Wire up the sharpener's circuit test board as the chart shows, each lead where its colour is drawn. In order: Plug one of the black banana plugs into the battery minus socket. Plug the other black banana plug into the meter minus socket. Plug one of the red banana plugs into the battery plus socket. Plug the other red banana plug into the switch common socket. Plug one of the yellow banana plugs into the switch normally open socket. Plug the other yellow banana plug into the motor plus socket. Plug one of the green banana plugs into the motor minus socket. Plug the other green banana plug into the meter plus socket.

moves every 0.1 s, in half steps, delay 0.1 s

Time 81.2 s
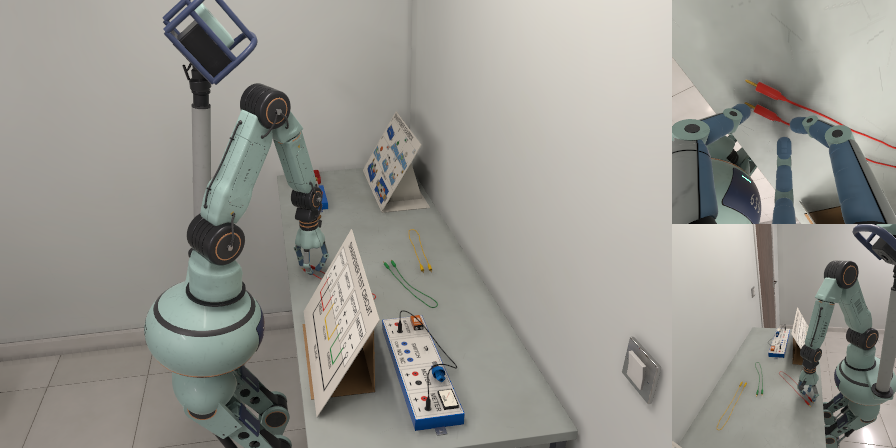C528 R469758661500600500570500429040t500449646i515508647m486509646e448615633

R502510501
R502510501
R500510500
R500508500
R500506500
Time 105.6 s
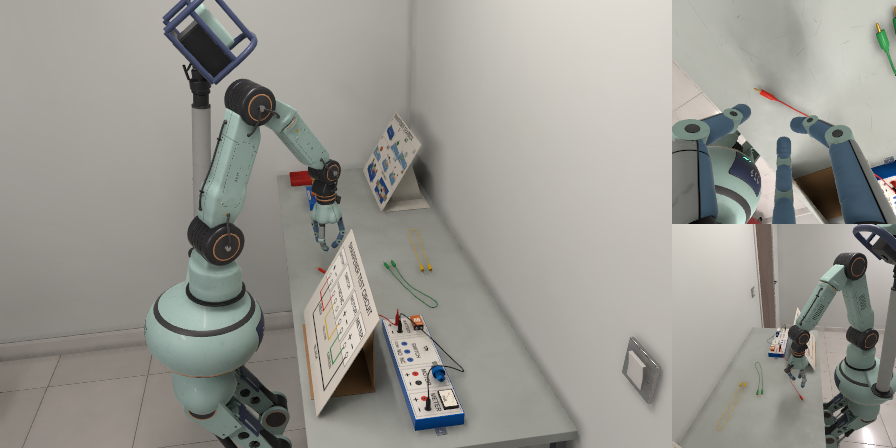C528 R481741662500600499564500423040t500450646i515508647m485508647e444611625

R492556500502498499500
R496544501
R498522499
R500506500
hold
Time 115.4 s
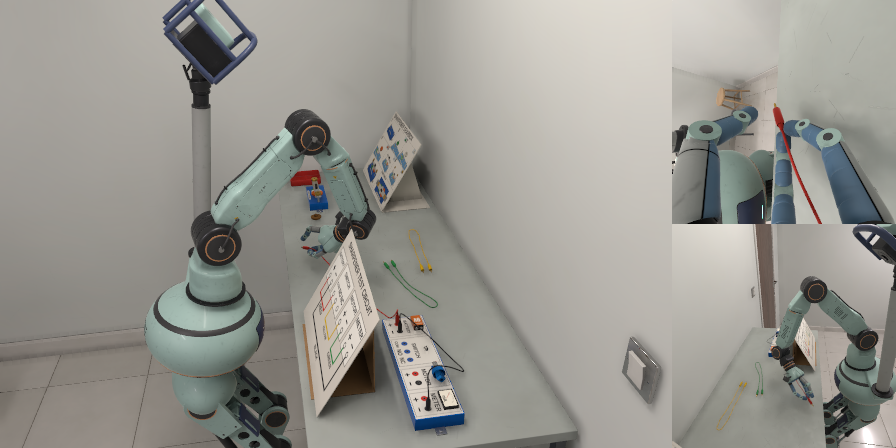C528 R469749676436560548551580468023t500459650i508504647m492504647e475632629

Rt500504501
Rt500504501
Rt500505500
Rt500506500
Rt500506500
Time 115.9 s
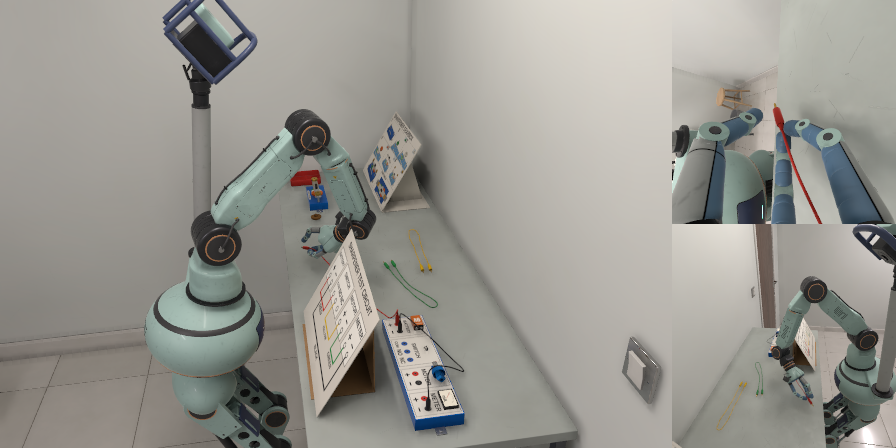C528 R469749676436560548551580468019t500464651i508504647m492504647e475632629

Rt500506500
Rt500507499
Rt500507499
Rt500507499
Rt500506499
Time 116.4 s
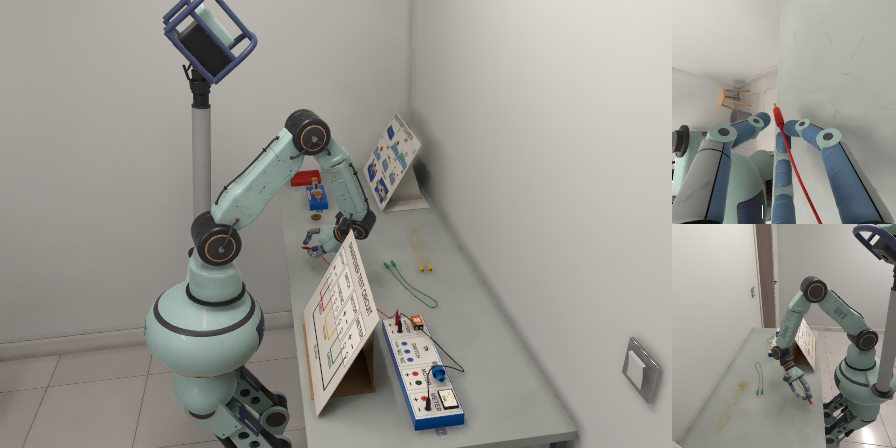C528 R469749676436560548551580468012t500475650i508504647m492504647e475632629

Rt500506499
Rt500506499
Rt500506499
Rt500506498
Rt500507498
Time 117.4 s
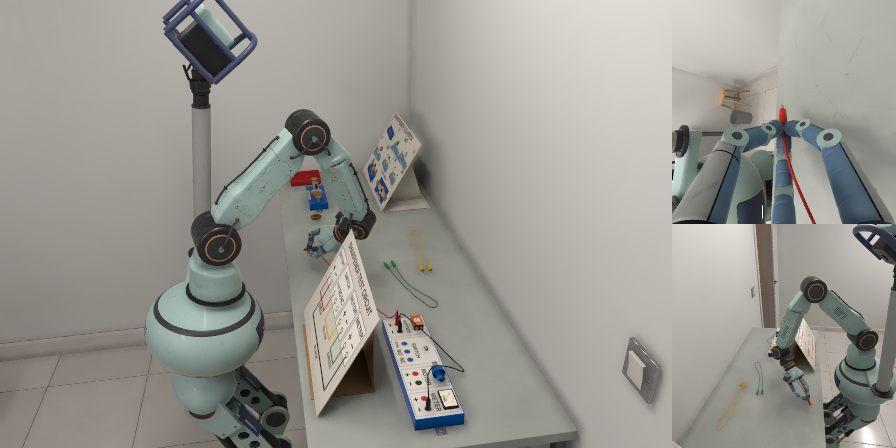C528 R469749676436560548551580468002t500490647i508505647m493504647e475632629

Rt500508496i489493494m512493493
Rt500509495i489493493m512493492
Rm512493493
hold
hold
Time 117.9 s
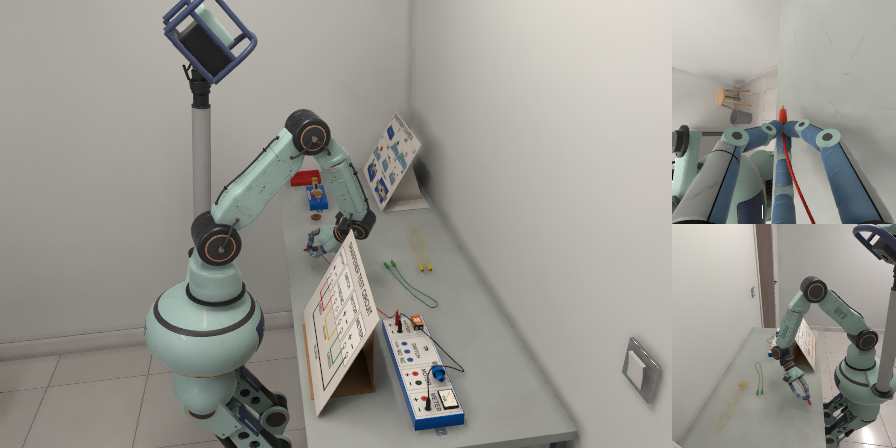C528 R469749676436560548551580468000t500491646i507504646m494503647e475632629

hold
R504470499
R509438498499498496500
R512416495500498494500
R515406491498498493500
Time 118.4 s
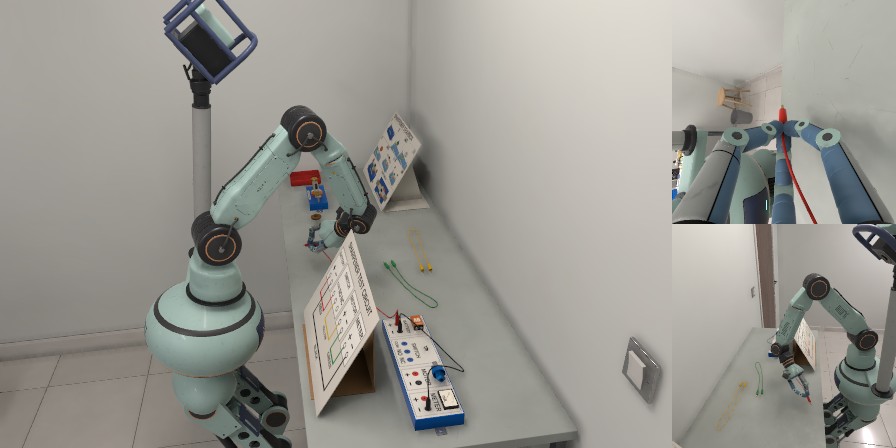C528 R470742676437561547553579468000t500491646i507504646m494503647e470628627

R520402487498498493500
R522404481498496491500
R526406474498496491500
R529408468497496489500
R533412461497496489500
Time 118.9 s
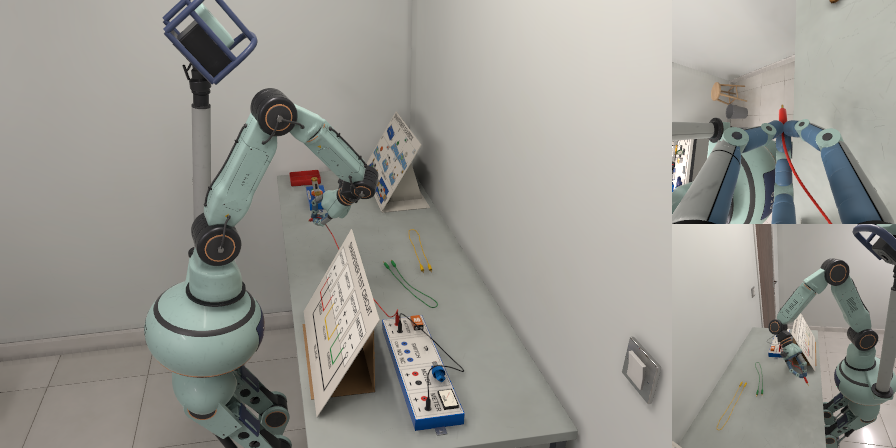C528 R477714670442568545561573468000t500491646i507504646m494503647e450612617

R536416456497496487500
R539422448495494486500
R540428442495494486500
R543434439496494484500
R547440432494492482500
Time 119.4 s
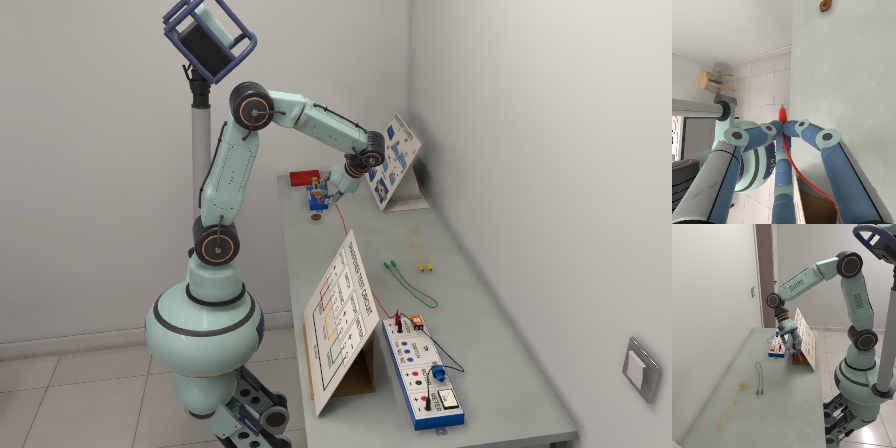C528 R487692656451577540571562468000t500491646i507504646m494503647e440607611

R548448428494492482500
R549456426494492482500
R551464418492492481500
R549472416492492481500
R549480416492492481500
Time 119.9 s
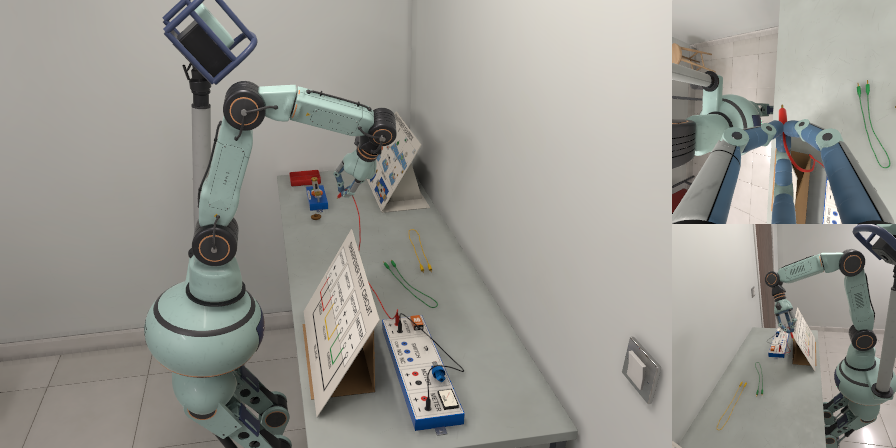C528 R501679635462587533583547470000t500491646i507504646m494503647e439607608

R552486412491492479500
R550496412491490479500
R548504411491490481500
R548512411491490481500
R546518411491490479500
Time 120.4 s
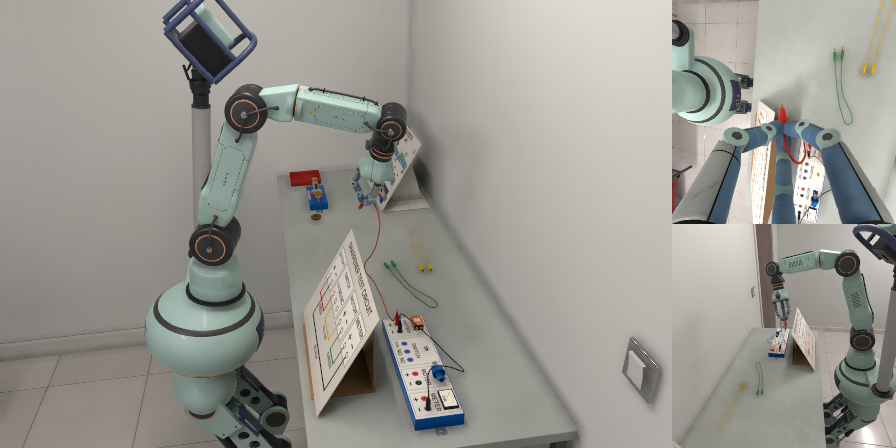C528 R515677611477594524592529475000t500491646i507504646m494503647e443608604

R546526413489490479500
R544534412489492480500
R541542416489492480500
R538552417489490480500
R533560422488490482500
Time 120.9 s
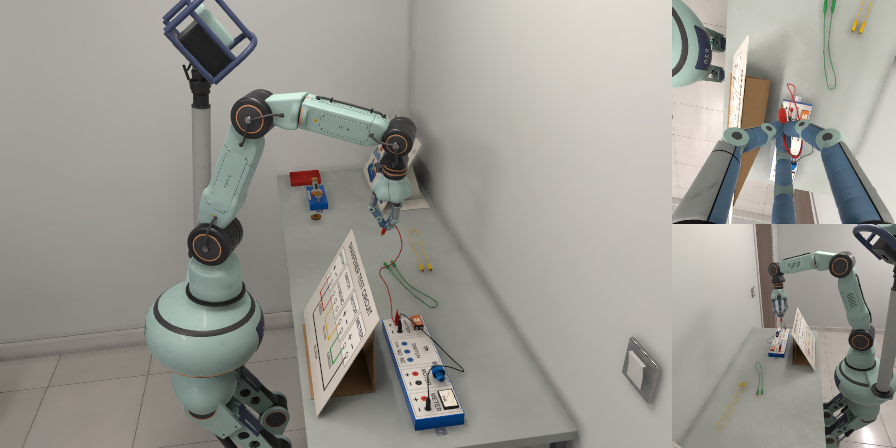C528 R527686587493599515598510481000t500491646i507504646m494503647e448610600

R530568425488490482500
R526576432490492483500
R520582441490492485500
R514590448490492485500
R508596455491494485500
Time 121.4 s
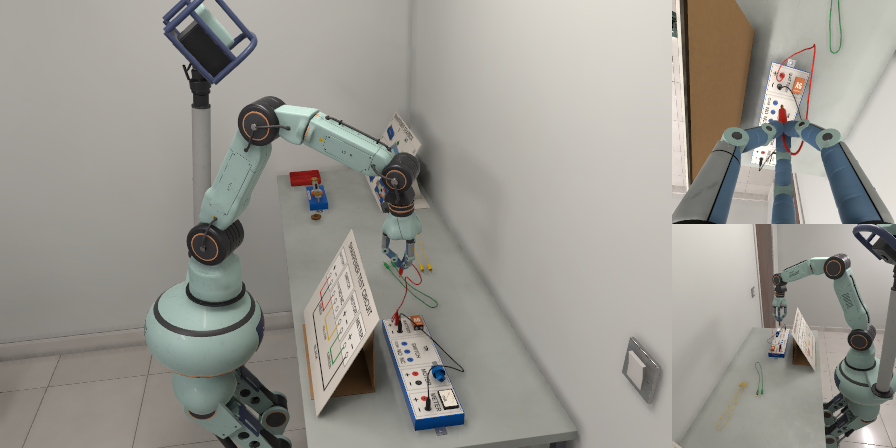C528 R534705569506600505599494489000t500491646i507504646m494503647e453614594

R501596465493494488500
R496596476492494490500
R493586486494496492500
R491574494496498493500
R495560497
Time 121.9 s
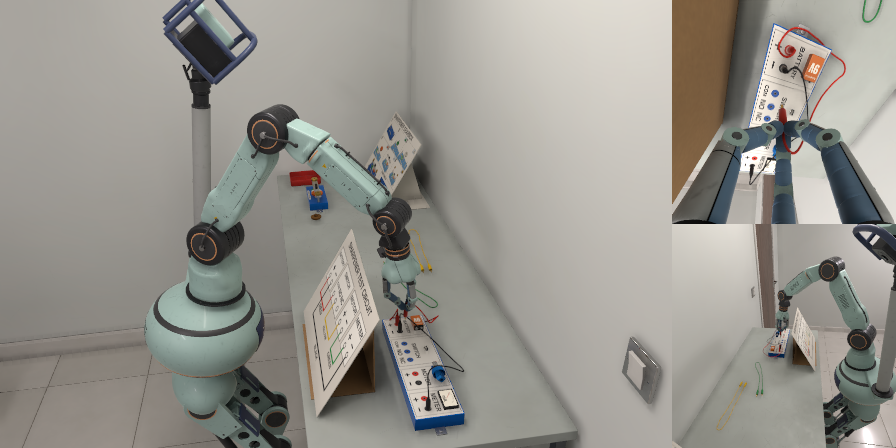C528 R534729561515599500599485494000t500491646i507504646m494503647e459618591

R496548499
R500528500
hold
hold
hold
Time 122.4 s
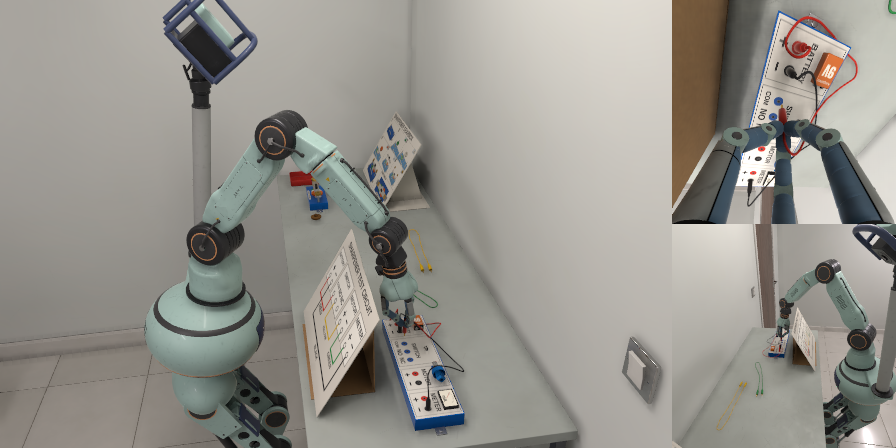C528 R533737561517599500598483495000t500491646i507504646m494503647e462619589

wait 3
R498502499
R496506499
R496510499
R496512499
R496510499
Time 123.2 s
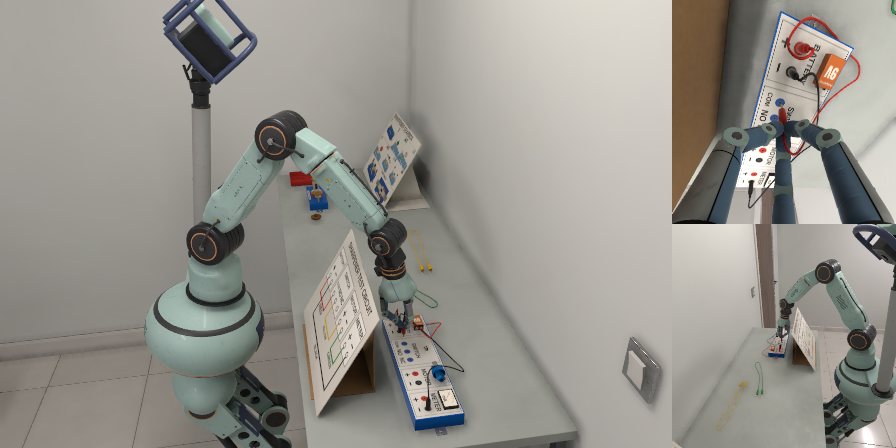C528 R532739561517599500598483495000t500491646i507504646m494502647e462620589

R499510498
R501510496
R503508497
R503506497
R503506497
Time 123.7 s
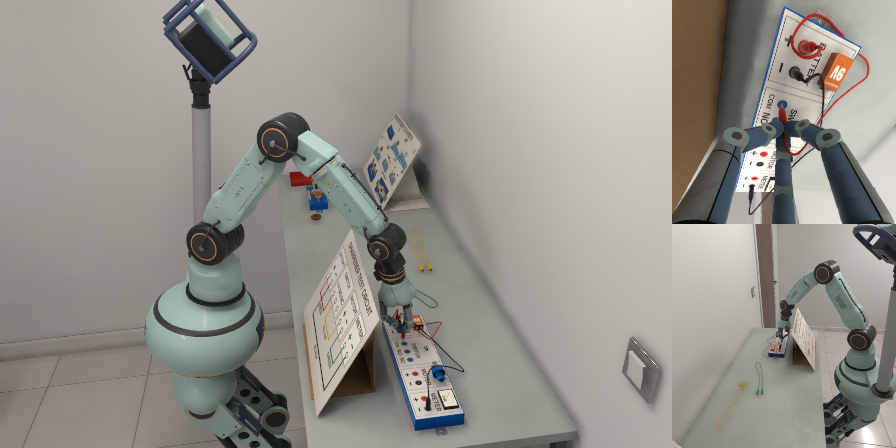C528 R532742560517599500598483495000t500491646i507504646m494502647e464621588

R503508497
R502508499
R502506499
R503506497
R503506497
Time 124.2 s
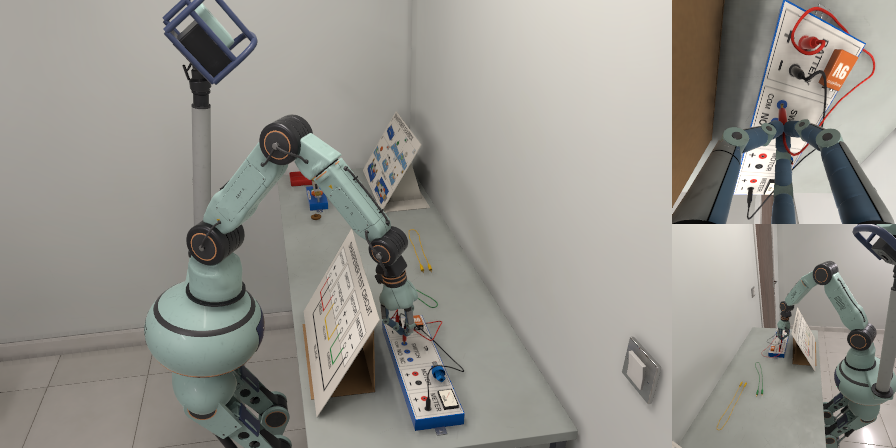C528 R533743559517599500598483495000t500491646i507504646m494502647e465622587

R503506497
R501508498
R499500502
hold
hold
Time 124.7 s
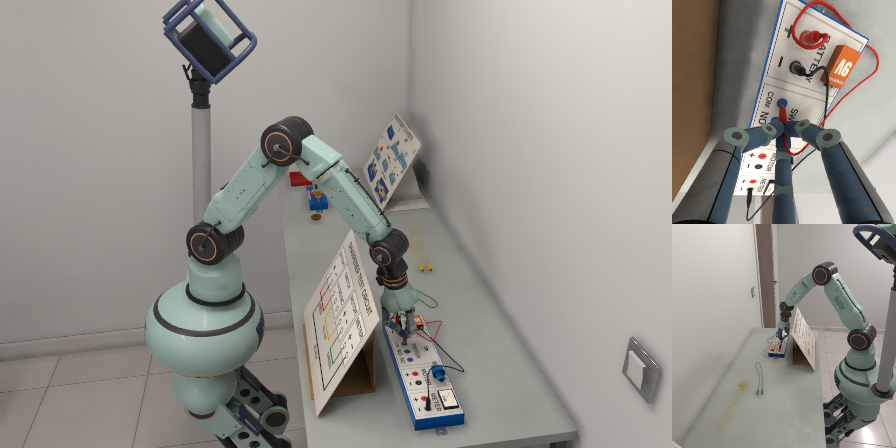C528 R533744559517599500598483495000t500491646i507504646m494502647e465622587

hold
hold
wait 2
R498502506500500506500
R499502510499500512500
R501504513500500516500
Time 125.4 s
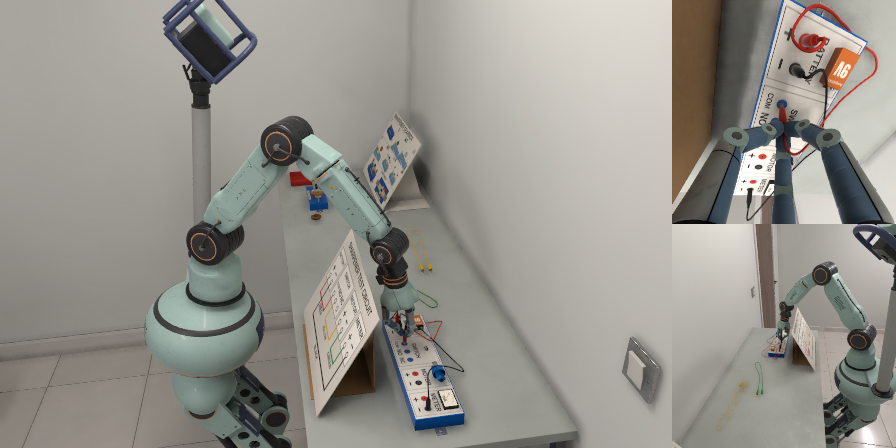C528 R533744560514599500599486495000t500491646i507504646m494502647e466623588

R501504513500500516500
R501504511500500515500
R501506504
R499506502
R500508500
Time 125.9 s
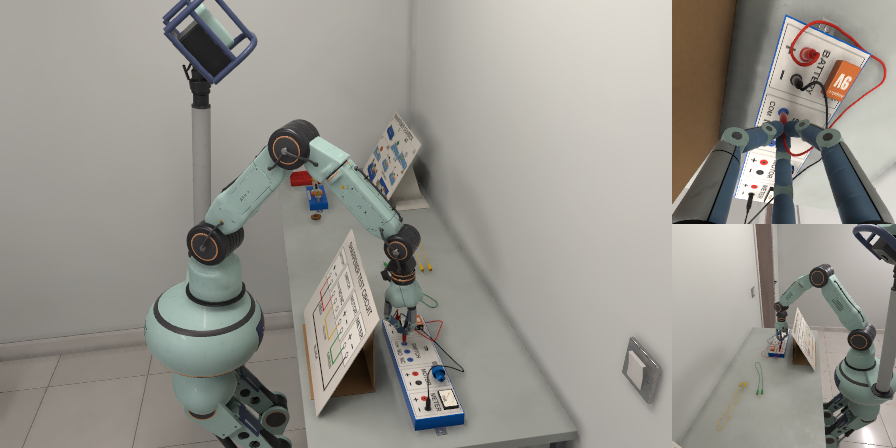C528 R533744562503600499600497495000t500491646i507504646m494502647e469625588

R500508500
R500508500
R500508500
R500508500
R500508500
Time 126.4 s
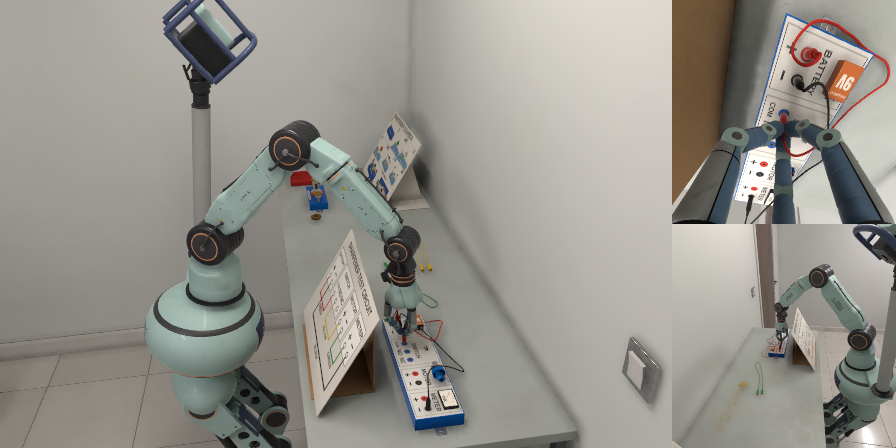C528 R533745562503600499600497495000t500491646i507504646m494502646e470626588

R499510502
R499512502
R500512500
R500514500
R500514500
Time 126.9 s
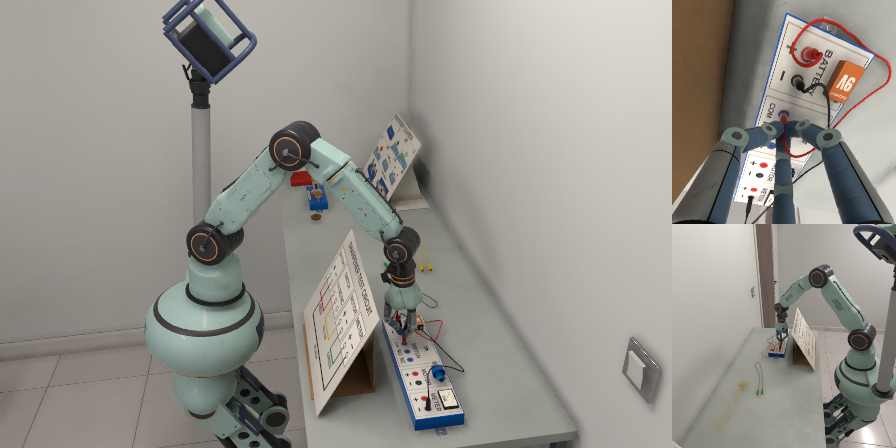C528 R533746562503600499600497495000t500491646i507504646m494502646e470626588

R499516502
R500516500
hold
R498514499
R498516499
R498516501
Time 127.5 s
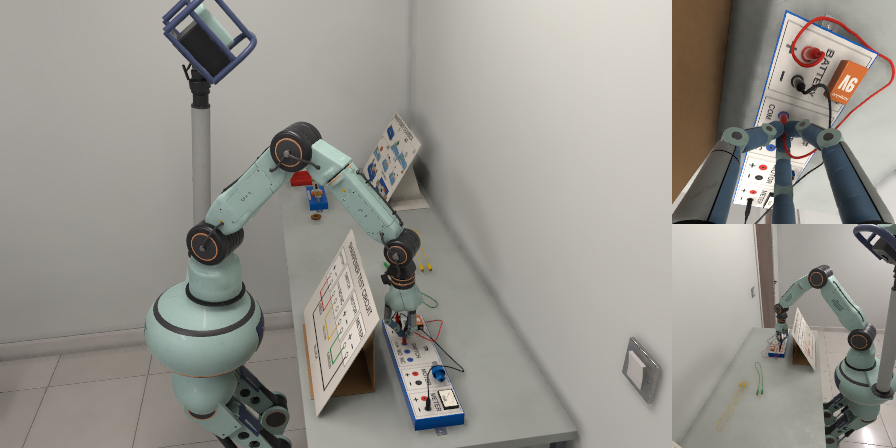C528 R533747562504600499600496495000t500492646i507504646m494502646e471627588

R499520502
R500524500
R498528499
R500500500
hold
hold
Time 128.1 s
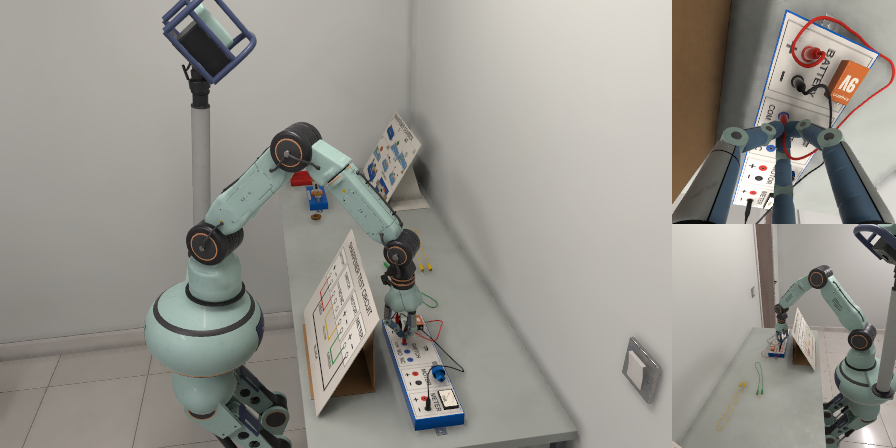C528 R533747562503600499600497495000t500491646i507505646m494502646e471627588

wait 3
R498506501
hold
hold
R498504499
R498500501
R498498501
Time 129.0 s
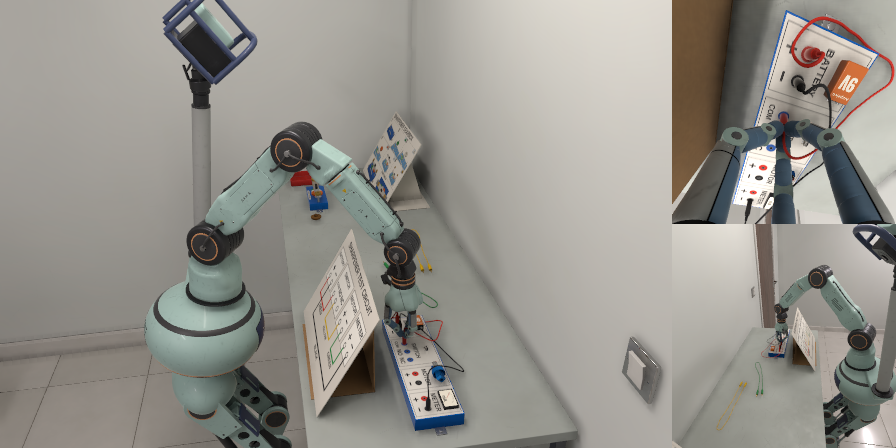C528 R533747562503600499600497495000t500491646i507505646m494502646e470627588

R500496500
hold
hold
Rt500497499i503501500m497501500
hold
Rt500497500i502502500
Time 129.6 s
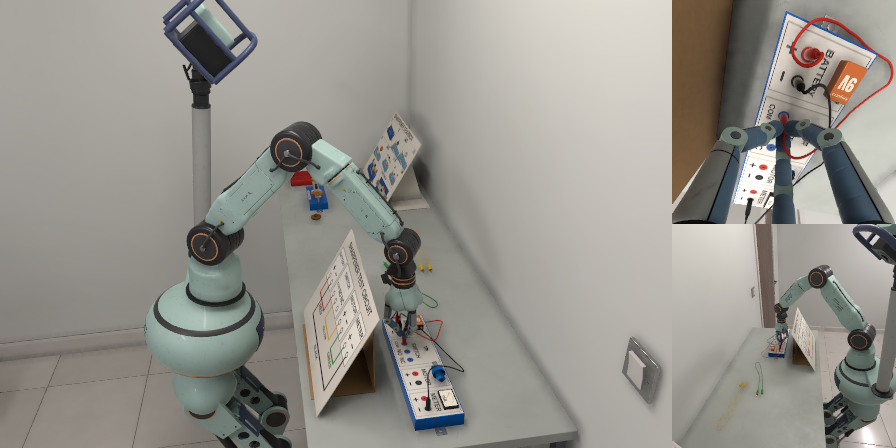C528 R533747562503600499600497495004t500489645i509505646m493503646e470626588

Rt500496500i502502500m498502500
Rt500496500i502502500m498502500
Rt500496500i503501500m498502500
Rt500496500i503501500m498502500
Rt500495501i504501501m498502500
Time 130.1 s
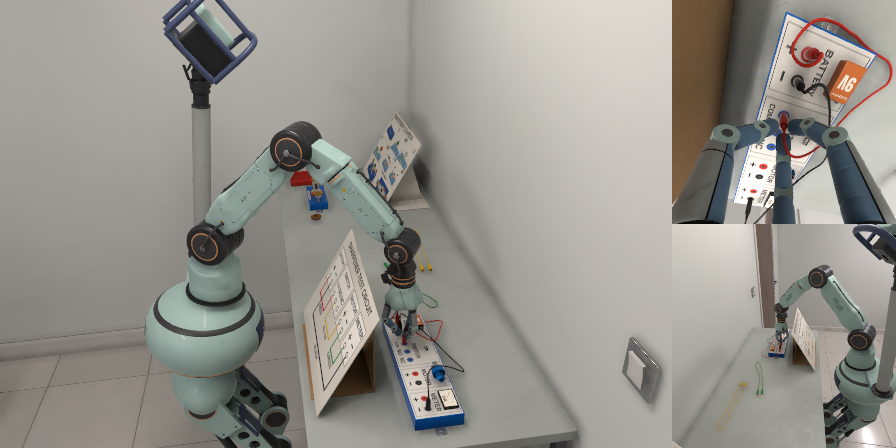C528 R533746562503600499600497495011t500484645i512507646m490505646e470626588

Rt500495501m498502500
Rt500494501i502501500m497502500
Rt500494501
Rt500494501m497502501
R500496500t500494500
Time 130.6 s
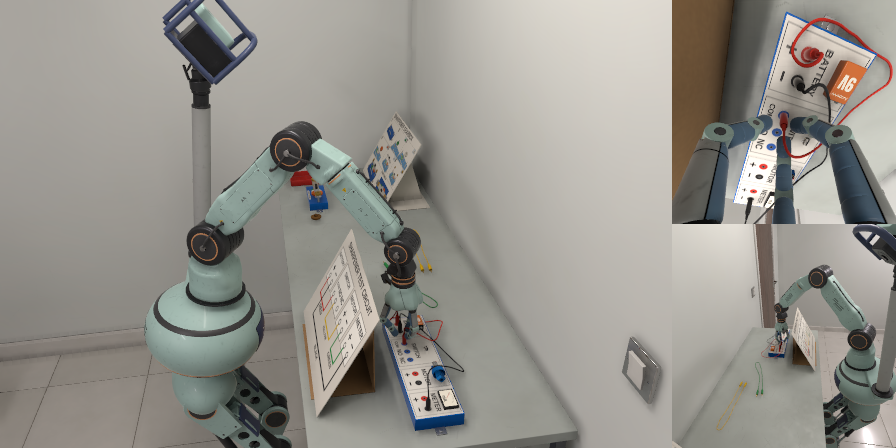C528 R533746562503600499600497495023t500475647i515508646m487508646e470626588

R498472499t500494500
R501446504500498500500t500494500
R518440519500484500500t500493500
R536446536499470502500t500493500
R541458556499466502500t500493500
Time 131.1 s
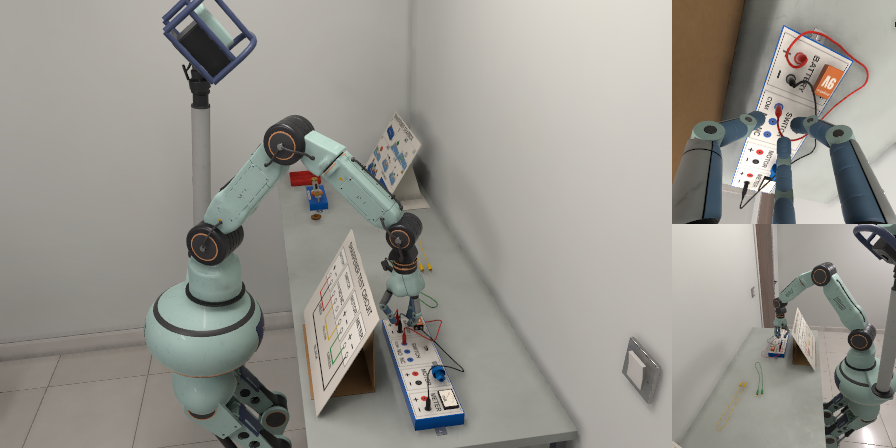C528 R535736565503600500600497503030t500466647i515508646m485508647e467623590

R536470567499466502500t500493500
R531476577500464500500t500493500
R530480582500464500500t500493500
R529484586500464500500t500493500
R527488588499464502500t500493499
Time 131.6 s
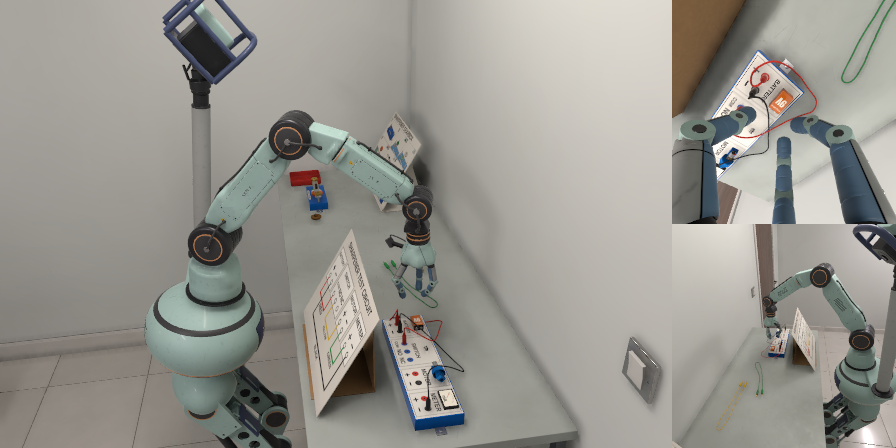C528 R546728587502600499592498539037t500454647i515508646m485508647e468623600

R526492590499466502500
R525494593500464500500t500498500
R523496593500464500500
R521498592502464501500
R521502592502464501500
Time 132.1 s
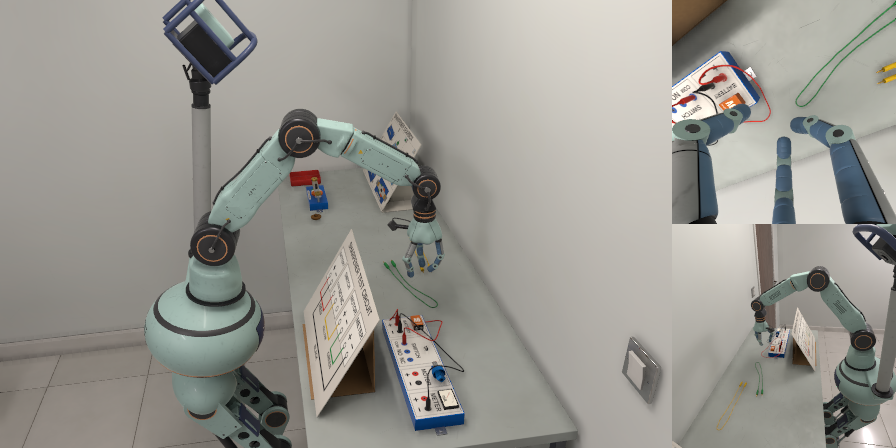C528 R552726613501600499573500568040t500450647i515508646m485508647e472626609

R521504592502466501500
R519506594500466500500
R517510593500464500500
R515512591502464501500
R513514590502464501500
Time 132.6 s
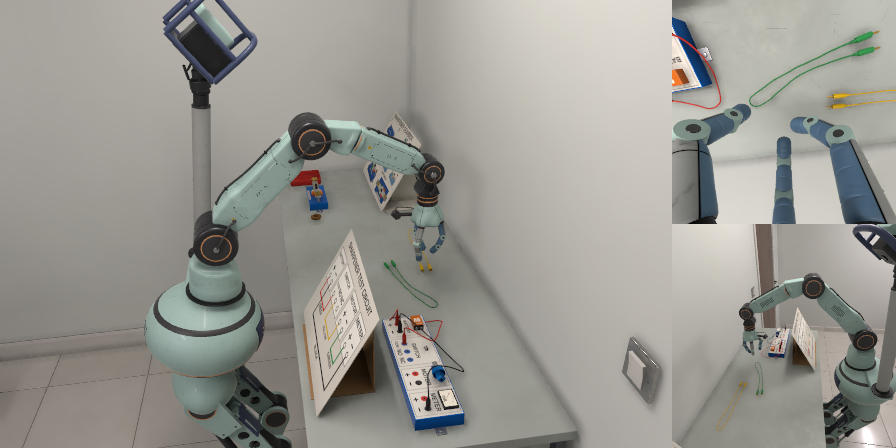C528 R557728638500600500547500589040t500450647i515508646m485508647e478633620

R511518586500464500500
R508524587500464500500
R507530583502466501500
R504534578502466501500
R498542570502464501500
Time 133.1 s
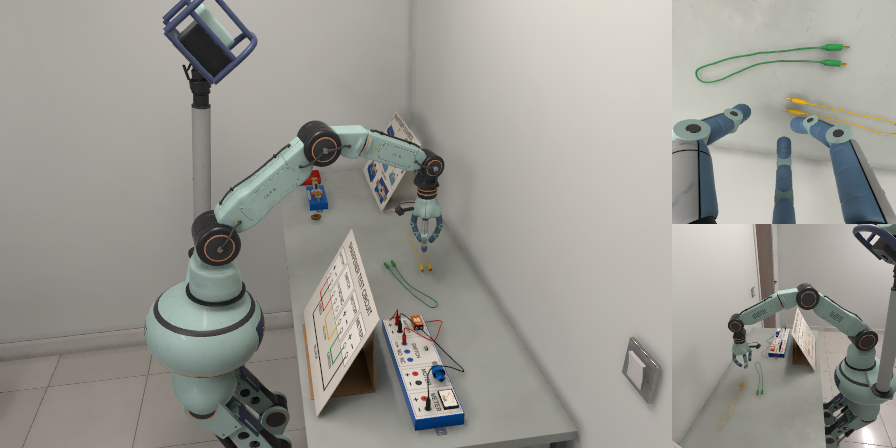C528 R559735661500600500515500599040t500450647i515508646m485508647e483643631

R492550562501464498500
R486554544501470498500
R484556529502476501500
R488554513502484501500
R493544502
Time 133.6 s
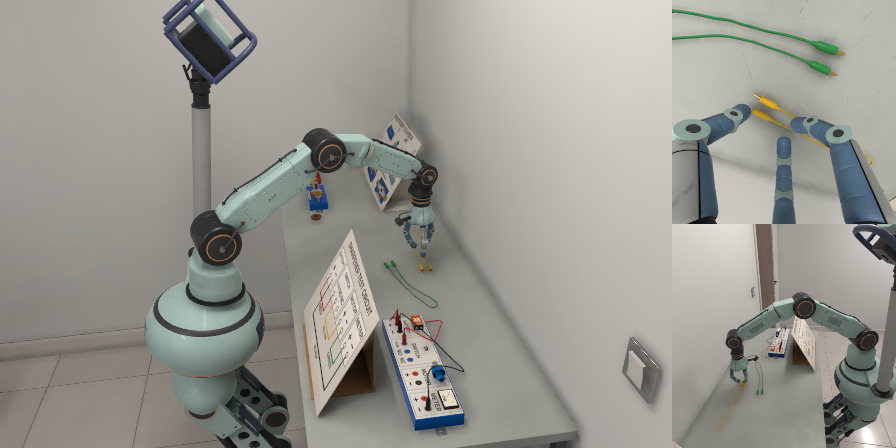C528 R555750672500600500489500599040t500450647i515508646m485508647e485649638

R498524499
R500508500500500500500
hold
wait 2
R501502498
R501508498500502500500
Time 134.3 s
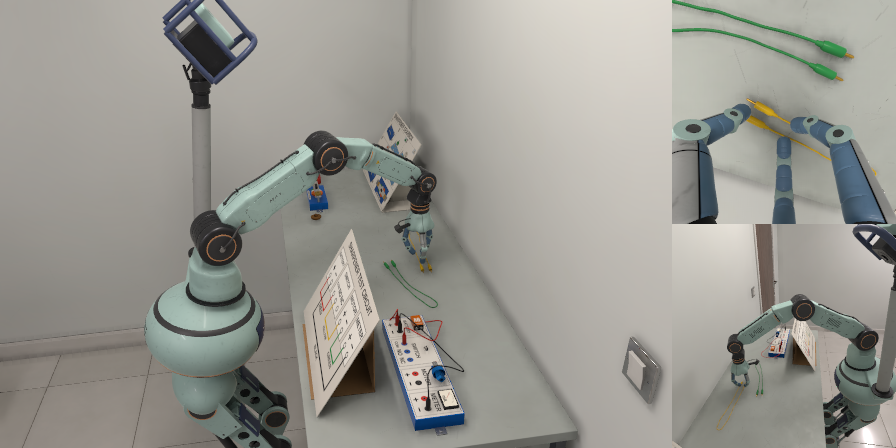C528 R555753672500600500488500599040t500450647i515508646m485508647e485651638

R502512499500504500500
R504510499
R504510499500504500500
R502512499
R502512499501502498500
